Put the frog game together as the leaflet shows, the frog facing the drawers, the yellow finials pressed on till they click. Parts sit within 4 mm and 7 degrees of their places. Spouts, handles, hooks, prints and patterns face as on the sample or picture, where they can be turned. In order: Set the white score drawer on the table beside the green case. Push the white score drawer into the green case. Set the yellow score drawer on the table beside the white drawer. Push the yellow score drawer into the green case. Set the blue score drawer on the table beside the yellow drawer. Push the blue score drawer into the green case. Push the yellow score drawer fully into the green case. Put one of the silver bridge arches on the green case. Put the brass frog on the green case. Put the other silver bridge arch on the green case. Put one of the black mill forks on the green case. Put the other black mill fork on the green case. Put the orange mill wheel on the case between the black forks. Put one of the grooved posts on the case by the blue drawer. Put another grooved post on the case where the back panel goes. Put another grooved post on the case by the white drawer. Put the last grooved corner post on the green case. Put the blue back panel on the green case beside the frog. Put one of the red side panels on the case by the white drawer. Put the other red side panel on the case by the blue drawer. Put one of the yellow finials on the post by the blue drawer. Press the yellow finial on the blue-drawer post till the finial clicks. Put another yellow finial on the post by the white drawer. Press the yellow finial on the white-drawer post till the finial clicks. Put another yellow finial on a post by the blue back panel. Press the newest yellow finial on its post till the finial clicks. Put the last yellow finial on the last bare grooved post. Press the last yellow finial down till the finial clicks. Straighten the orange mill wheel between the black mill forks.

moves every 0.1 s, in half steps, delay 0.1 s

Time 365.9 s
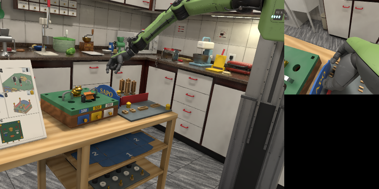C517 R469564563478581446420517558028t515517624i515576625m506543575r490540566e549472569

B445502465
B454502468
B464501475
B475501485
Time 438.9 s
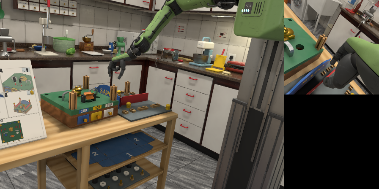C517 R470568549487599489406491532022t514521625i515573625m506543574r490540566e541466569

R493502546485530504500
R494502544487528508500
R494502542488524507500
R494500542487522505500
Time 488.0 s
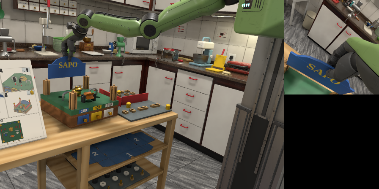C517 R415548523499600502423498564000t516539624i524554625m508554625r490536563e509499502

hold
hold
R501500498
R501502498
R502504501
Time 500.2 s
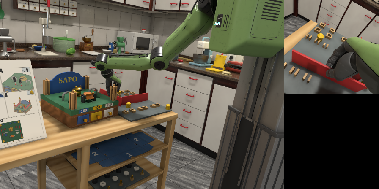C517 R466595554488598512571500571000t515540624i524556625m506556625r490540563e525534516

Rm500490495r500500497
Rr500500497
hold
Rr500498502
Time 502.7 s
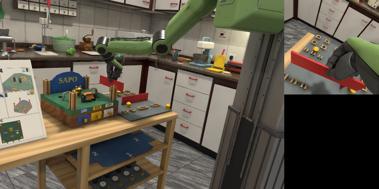C517 R465573554488598513571500571000t515540624i524555626m507556625r490536564e525514517

R500454500e500456500
R500458500e500456500
R501470498e499460497
R501484498e501478498
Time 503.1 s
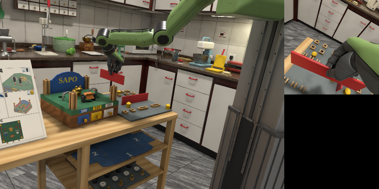C517 R465564554488598513571500571000t515540624i524555626m507556625r490536564e525504517

hold
R500500500
hold
hold
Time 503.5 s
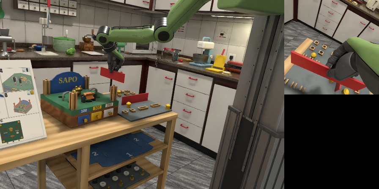C517 R466562554488598512571500571000t515540624i524555626m507556625r490536564e525501516

R500494500
R501480503503504499500
R503468505503508497500
R503468511503514497500
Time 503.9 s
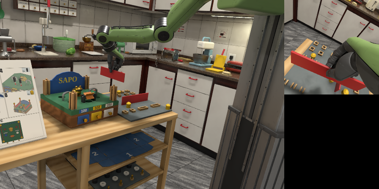C517 R466561554488598513572499570000t515540624i524555626m507556625r490536564e525501517

R505476516503520497500
R507480517503522497500
R508482515503520497500
R507484511503518499500
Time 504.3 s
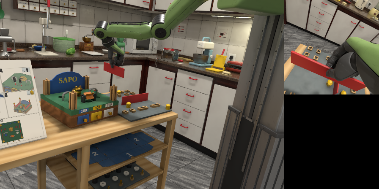C517 R467555557492598517580496560000t515540624i524555626m507556625r490536564e521498518

R506486508503514499500
R504492506501508498500
hold
hold
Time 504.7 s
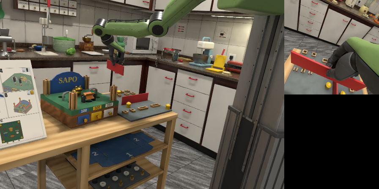C517 R468553559495598518586494551000t515540624i524555626m507556625r490536564e518495518

B500500501
B496500510
B489500527
R501498496 B482499546
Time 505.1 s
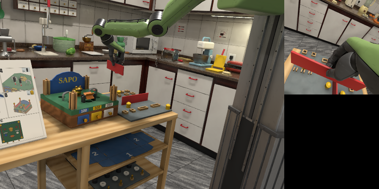C517 R467553559496598518585494552000t515540624i524555626m507556625r490536564e518495517

B477499558
R502496494 B475499563
B476499561
B480499554
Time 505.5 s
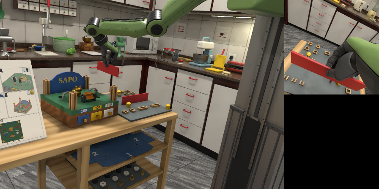C517 R459552540493598517576494564000t515540624i524555626m507556625r490536564e515495508

B485499538
B492500519
R499500502
R499500504
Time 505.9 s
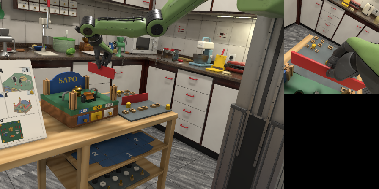C517 R454552525490598516568494573000t515540624i524555626m507556625r490536564e514495500

hold
hold
hold
R499514497499500502500
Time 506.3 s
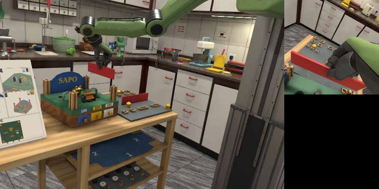C517 R454553526491598517568494573000t515540624i524555626m507556625r490536564e514495500

R498528496498498503500
R498530496498498503500
R499524497
R501514498499500502500
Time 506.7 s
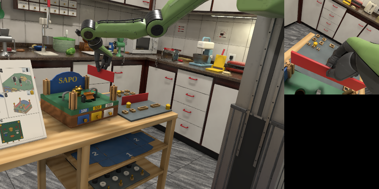C517 R454557526489598515568496573000t515540624i524555626m507556625r490536564e514496499

hold
hold
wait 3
R498498499
hold
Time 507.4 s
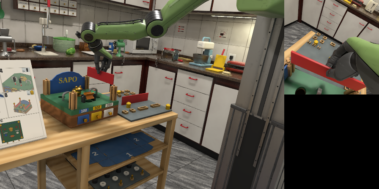C517 R454559525488598515568497573000t515540624i524555626m507556625r490536564e514496498

hold
hold
R501504498
R501508498
R500508500499500502500
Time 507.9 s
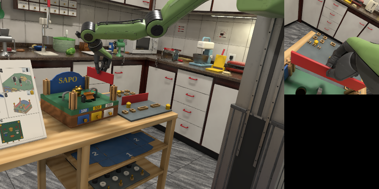C517 R454559525488598515568497573000t515540624i524555626m507556625r490536564e514496498

R500506500
R500504500
R500504500
R500502500
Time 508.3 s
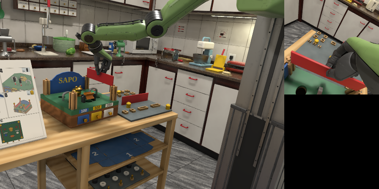C517 R454561525487598514568498573000t515540624i524555626m507556625r490536564e514497498

hold
hold
R501504498
R501516498e500518500
R500532500e500536500
